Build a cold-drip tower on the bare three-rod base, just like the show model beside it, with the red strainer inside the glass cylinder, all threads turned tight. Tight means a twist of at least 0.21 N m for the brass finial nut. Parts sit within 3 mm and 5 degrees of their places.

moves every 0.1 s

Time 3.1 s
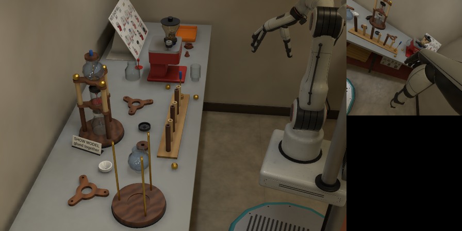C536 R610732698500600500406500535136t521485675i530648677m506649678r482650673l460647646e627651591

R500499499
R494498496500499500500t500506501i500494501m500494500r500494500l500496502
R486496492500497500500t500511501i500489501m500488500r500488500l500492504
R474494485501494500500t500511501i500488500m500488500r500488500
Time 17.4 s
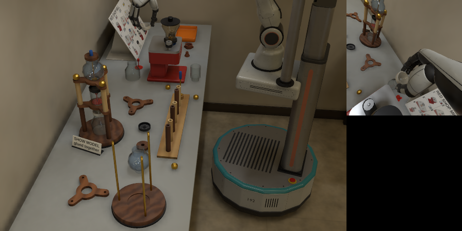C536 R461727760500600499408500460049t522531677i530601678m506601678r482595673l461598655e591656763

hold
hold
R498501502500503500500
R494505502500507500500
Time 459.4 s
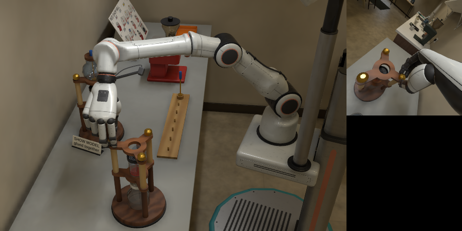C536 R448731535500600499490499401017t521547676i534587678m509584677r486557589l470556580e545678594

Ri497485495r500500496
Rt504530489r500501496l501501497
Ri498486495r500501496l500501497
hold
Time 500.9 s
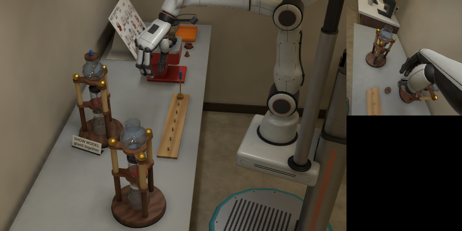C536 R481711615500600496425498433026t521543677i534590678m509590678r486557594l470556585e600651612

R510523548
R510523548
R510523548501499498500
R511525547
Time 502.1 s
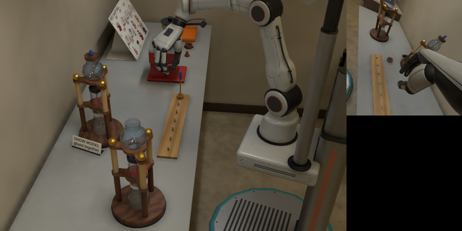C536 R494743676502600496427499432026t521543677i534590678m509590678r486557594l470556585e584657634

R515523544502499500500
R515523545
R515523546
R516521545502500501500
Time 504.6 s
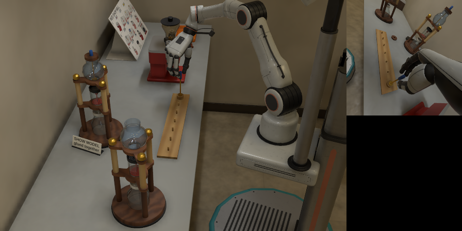C536 R505771716500600500428500430026t521543677i534590678m509590678r486557594l470556585e577673660

hold
Rt500503500i500498500m500498500
Rt500506500i500496500m500495500
Ri500496500
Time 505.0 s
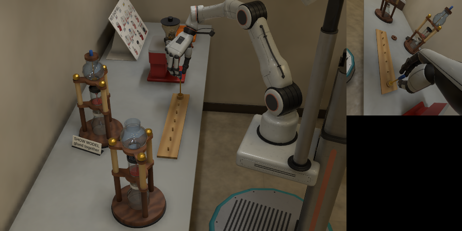C536 R505771716500600501428500430018t521547677i534587678m509587678r486557594l470556585e577673660

Rt500505500i500496500m500495500
Rt500505500i500496500m500495500
Rt500505500i500496500m500495500
Rt500505500i500496500m500495500
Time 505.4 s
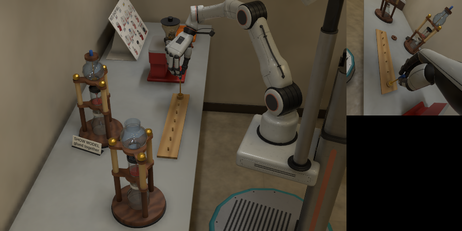C536 R505771716500600501428500430007t522553677i534582678m509580678r486557594l470556585e577673660

Rt500505500i500495500m500495500
Rt500500499i499500500m500498500
Rt500504498i499499499m500499499r500500499l500500499
Rt500508497i499497499m500498498r500500496l500500497
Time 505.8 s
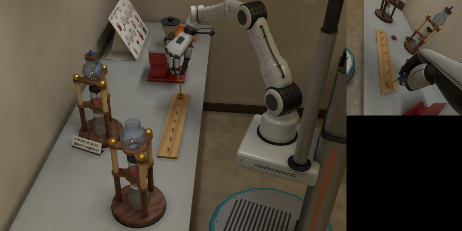C536 R505771716500600501428500430005t522554676i533581678m509578678r486557593l469556584e577673660

Rt501511497i499495499m500497498l501501496
R501499499i499495498r500500496l501501496
Rm500496498r500500496l501501496
Rr500500496
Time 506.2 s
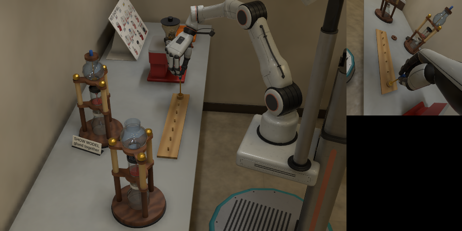C536 R505771716500600501428500430003t522555676i533581678m509578677r486557587l470557579e577673660

Rr500501496l501501497
Rr500501496l500501497
hold
Rr500501496l500501497
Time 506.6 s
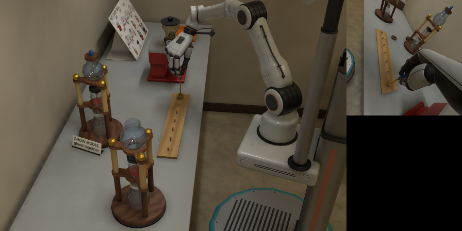C536 R505771716500600501428500430003t522555676i533581678m509578677r486558583l470558575e577673660

R501497499
R501489499
R500480498r499502498l500501499
R499471494
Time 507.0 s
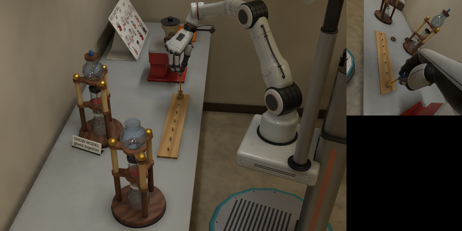C536 R505766715500600501428500430003t522555676i533581678m509578677r486559580l469559573e578672659

R498466487
R496462475501501501500
R495462464
R495463458500501500500
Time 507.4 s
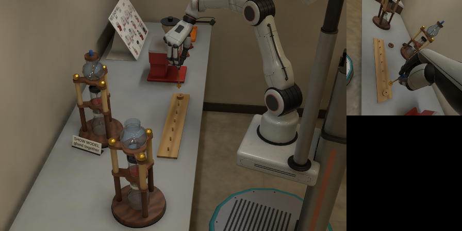C536 R503750703499600502428501431003t522555676i533581678m509578677r486560580l469560572e582664649

R495465457500501500500
R495466457500501500500
R496465457499501500500
R496465457499501500500
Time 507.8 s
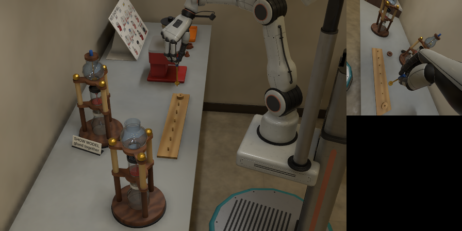C536 R502735685499600503426501432003t522555676i533581678m509578677r486560580l469560572e588656634

R495466457499501500500
R495466457499501500500
R495466457
R494467457499501501500
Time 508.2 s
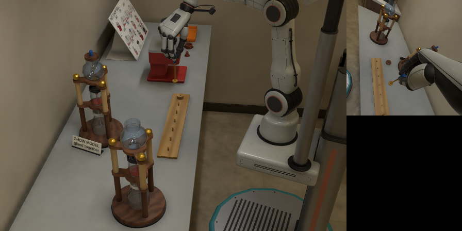C536 R499721666499600503425501433003t522555676i533581678m509578677r486560580l469560572e596652621

R494468456
R494467456499501500500
R493468456
R492469456
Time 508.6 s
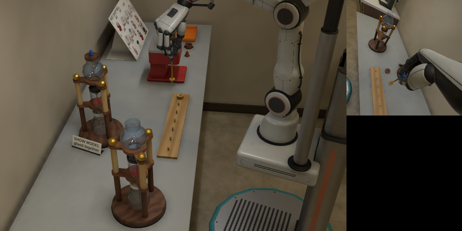C536 R497707647499600503424501434003t522555676i533581678m509578677r486560580l469560572e603650613

R493470456
R493471455
R492472455498501500500
R491472454
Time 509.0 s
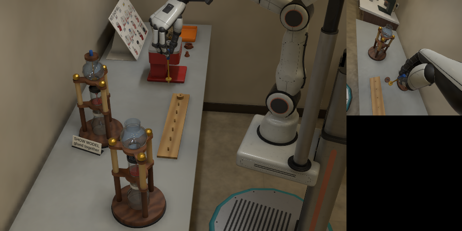C536 R493695627500600502424501435003t522555676i533581678m509578677r486560580l469560572e607650610

R490473454
R490475453
R490476453
R489477453
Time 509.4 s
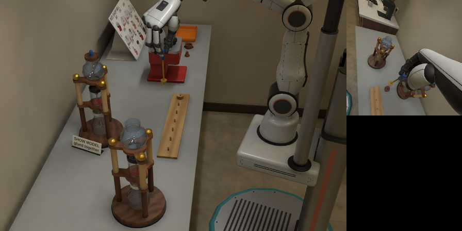C536 R489684606500600502424501435003t522555676i533581678m509578677r486560580l469560572e607650609

R488478453
R488480453
R487481452498499501500
R486483451
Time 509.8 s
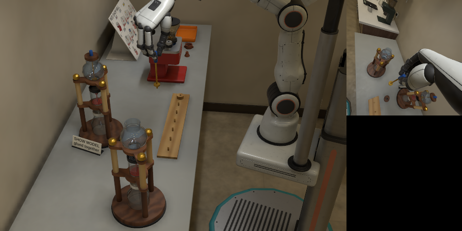C536 R485677587500600502424501435003t522555676i533581678m509578677r486560580l469560572e602650609

R486484451499499501500
R485486450499499501500
R485488451498499501500
R484491451498498500500
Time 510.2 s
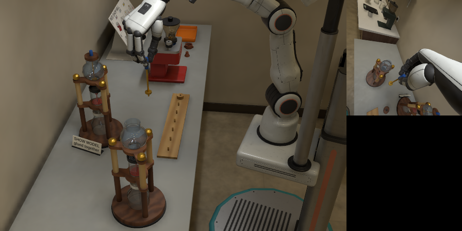C536 R478670563500600501425501434003t522555676i533581678m509578677r486560580l469560572e591652606

R483493450
R481496451499498501500
R482498452
R483502457498498501500
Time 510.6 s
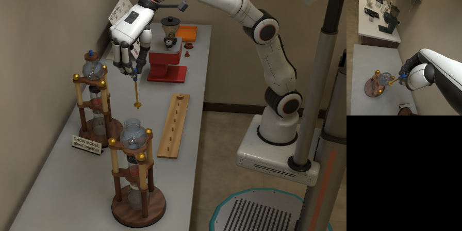C536 R471668544500600501427501432003t522555676i533581678m509578677r486560580l469560572e575657598

R486505466
R491507480
R496507493
R500504500
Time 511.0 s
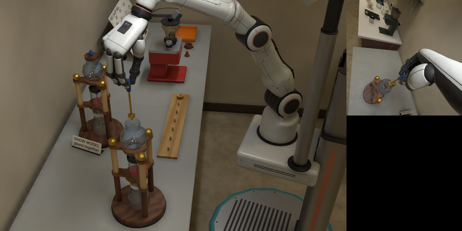C536 R467671533500600500427500431003t522555676i533581678m509578677r486560580l469560572e568661593

hold
Rt500508498r500501499
hold
R501499501500499500500
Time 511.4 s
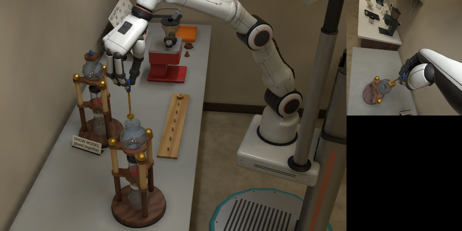C536 R466672533500600500428500431003t521555676i533581678m509578677r486561579l469560572e569661594

hold
R501501501
R502505502
R503512503499500501500
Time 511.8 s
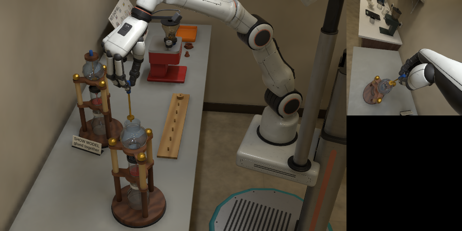C536 R466674533500600500428500430003t521555676i533581678m509578677r486561579l469560572e570660594

R504521503
R504528503
R503534502
R502536501
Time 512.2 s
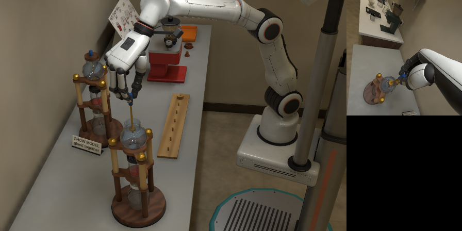C536 R467687534500600499428499430003t521555676i533581678m509578677r486561579l469560572e578656597

R502535501
R501529501
R501521501
R501512501
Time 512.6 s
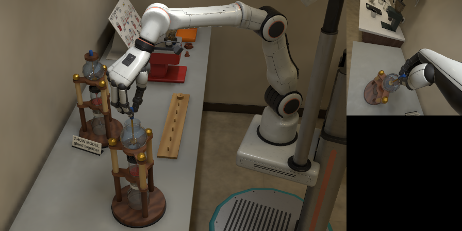C536 R467699534499600499428499431003t521555676i533581678m509578677r486561579l469560572e581655599

R502504501
hold
hold
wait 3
R502499502
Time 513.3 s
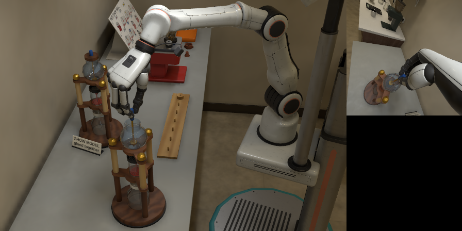C536 R467700534499600499428499431003t521555676i533581678m509578677r486561579l469560572e582655599

hold
hold
R501499501
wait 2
R501500500500501500500
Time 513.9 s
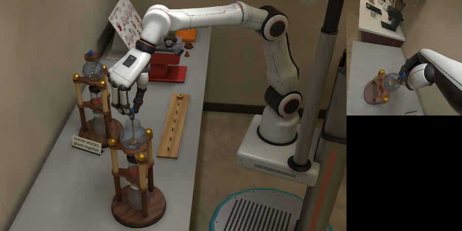C536 R467700534499600499428499431003t521555676i533581678m509578677r486561579l469560572e582655599

R501502499
R501504500
R501504501500500501500
R501504501
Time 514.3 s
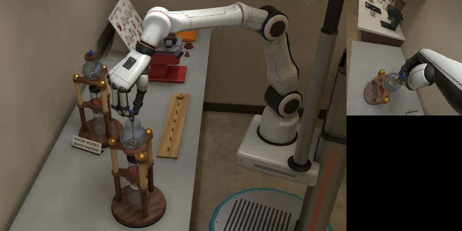C536 R467702534499600499427499431003t521555676i533581678m509578677r486561579l469560572e583654599

R502504500
R502505500
R501505501
R501504501
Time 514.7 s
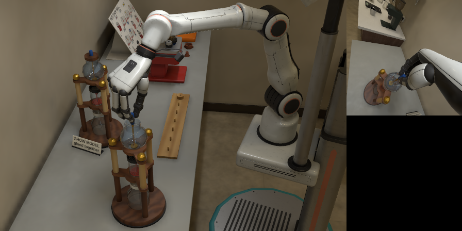C536 R467704534499600499427498431003t521555676i533581678m509578677r486561579l469560572e583654599

R501504501
R501504501
R501499501
hold
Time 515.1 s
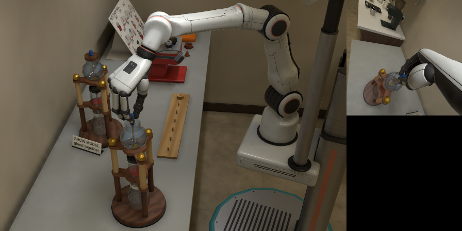C536 R467705534498600499427498431003t521555677i533581678m509578677r486561579l469560572e583654599

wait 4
R501498501t501505498i500497499m499498499
Rt500501500i500499500m500499500
Rt500499500i500501500m500501500
Rt500499500i499502500m501502500
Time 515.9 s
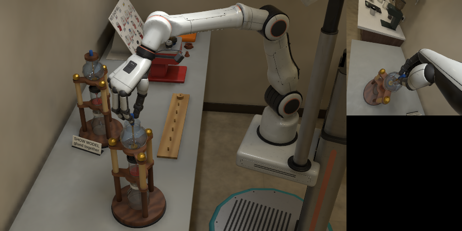C536 R467705534499600499427498431005t521554677i534582678m509579677r486561579l469560572e583654599

Rt500498500i500502500m500502500
Rt500497500i500502500m500503500
Rt500492500i500507500m500507500r500499502l500499502
Ri500506500m500507500r500495505l501497507
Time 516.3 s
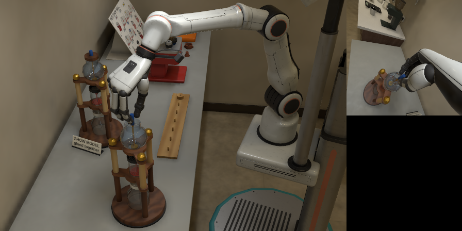C536 R467705534499600499427498431013t521550677i534586678m509583677r486560580l469559573e583654599

Ri500503500r500498508l500498505
Ri500499500r500499505l501498507
R502497501r500500503l501499506
R501489501r500500503l501498504
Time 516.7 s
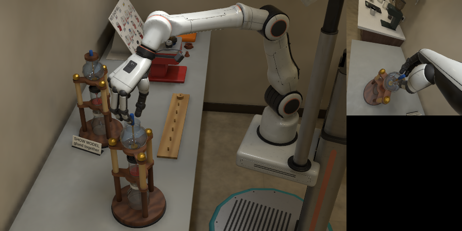C536 R467704534499600499427498431021t521545677i534588678m509588677r486557588l469556583e583654599

R500481501t500497500i500502500m500503500r500500503l501500502
R499479503t500491500i500508500m500509500r500500503l501500502
R496484507t500487500i500513500m500513500r500500503
R488493518500501500500t500484500i500516500m500516500r500500503
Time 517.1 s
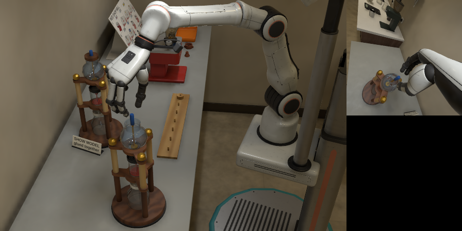C536 R465696536498600499427498431043t521534677i534599678m509599677r486557592l470556585e581655599

R481503529500502500500t500484500i500516500m500516500
R479513537500502500500
R481521541500502500500
R485528541
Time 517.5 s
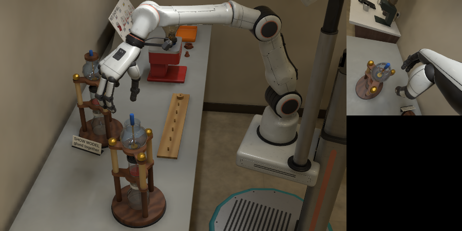C536 R456704551499600499425498433070t521521677i534612678m509612677r486557593l470556585e578656602

R490532540
R495536538
R499538537
R502540534
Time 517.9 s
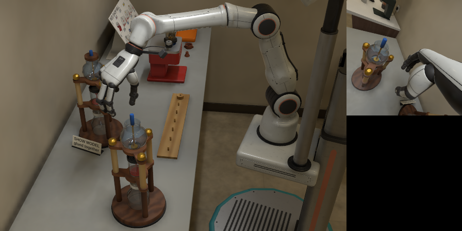C536 R453720567498600499425498433070t521521677i534612678m509613677r486557593l470556585e578656606

R504541532501500500500
R506542531
R508542530
R510543530500499500500
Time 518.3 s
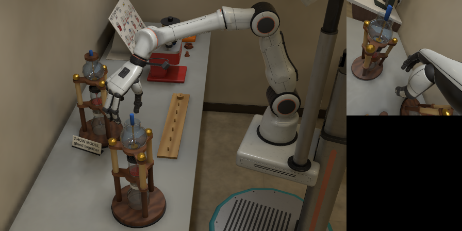C536 R455736579499600499426499433070t521521677i534612678m509613677r486557593l470556585e578655609

R510543529
R511544529500499499500
R511544528
R511543528
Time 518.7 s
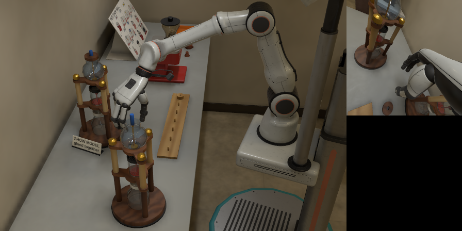C536 R459758593499600499427499432070t521521677i534612678m509613677r486557593l470556585e576656612

R511543528501499500500
R510543528
R509543528500499500500
R509543529
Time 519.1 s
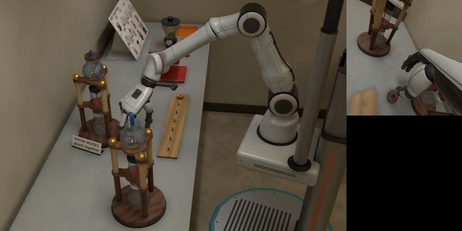C536 R462778605500600499428499431070t521521677i534612678m509613677r486557593l470556585e570659616

R508543529
R506542528
R504539525
R502531517
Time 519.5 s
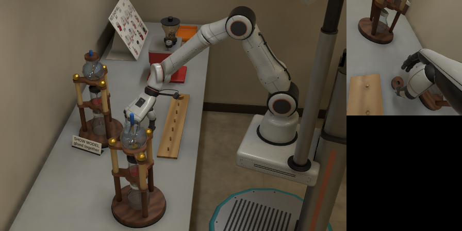C536 R464796616500600499428499431070t521521677i534612678m509613677r486557593l470556585e561665622

R501522509501500500500
R501510503
R501502501
hold
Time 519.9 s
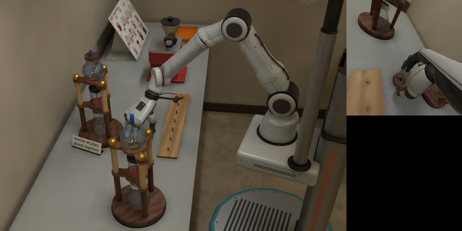C536 R464800618500600499428499431070t521521677i534612678m509613677r486557593l470556585e558667624

hold
R500506501
R499513501
R500516501
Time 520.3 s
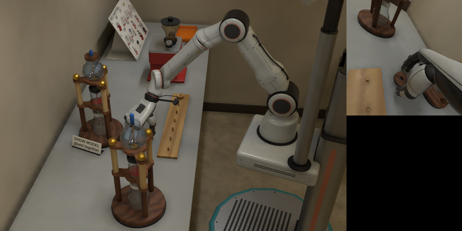C536 R463804618500600499428500431070t521521677i534612678m509613677r486557593l470556585e556669625

R500512500
R501507500
hold
hold
Rt500505500i500497500m500498500
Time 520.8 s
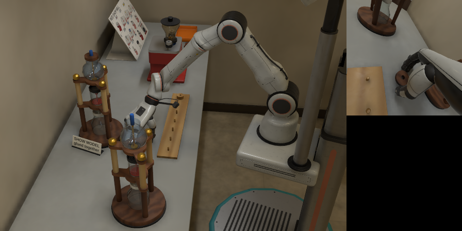C536 R463807618500600499428500431070t521521677i534612678m509613677r486557593l470556585e554670625

Rt500507500i500495500m500496500
Rm500496500
Rt500504500i500495500m500496500
Rt500504500i500495500m500496500
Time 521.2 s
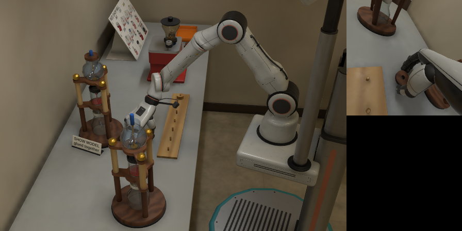C536 R463807618500600499428500431058t521528677i534606678m509608677r486557593l470556585e554670625

Rt500504500i500495500m500496500
Rt500504500i500496500m500496500
Rt500499500i500501500m500496501
Rt500501500i500499500m500500501
Rt501506499i500497500m500499500r500500499l500500499
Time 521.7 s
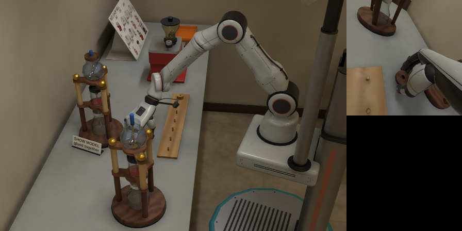C536 R463807618500600499428500431053t521529677i534603678m509604678r486557593l470556585e554670625

Rt501512498i499495499m500497498r500500496l500500496
Rt501514497i499494499m500495498l501500496
Rr500500496l501501496
Ri499492499m500494499r500500496l501501496
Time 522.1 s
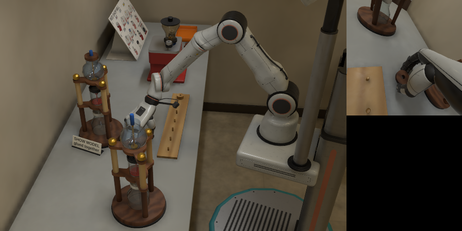C536 R463807618500600499428500431050t521532676i534603678m509604678r486557588l470556580e554670625

Rr500501496
Rr500501496l500501497
Rr499501496l500501497
hold
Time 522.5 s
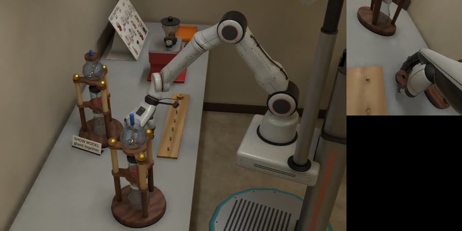C536 R463807618500600499428500431050t521531676i533602678m509603678r486558583l470558576e554670625

Rr499501497l500501497
R501497500
R501489500
R501478499i500493499r500502499l500501498
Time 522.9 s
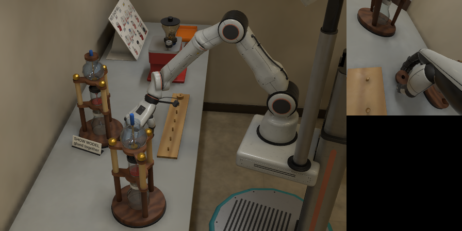C536 R463804618500600500428500431050t521531676i533602678m509603678r486558581l469559573e555670625

R500465496
R500455492
R500451488r500502499
R500450483
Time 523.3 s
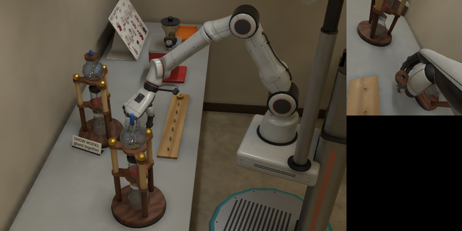C536 R463785614499600500428499431050t521531676i534602678m509603678r486561579l469560572e564663621

R499451478
R498451475
R498453474
R499454473
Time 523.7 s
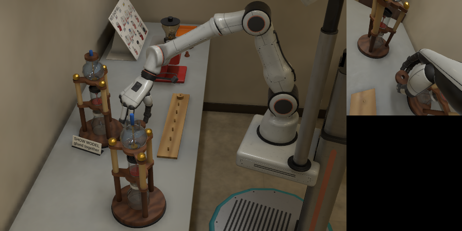C536 R462767605500600500428500431050t521531676i534602678m509603678r486561579l469560572e574657616

R498455471
R498455471
R498455471
R499456472499499500500
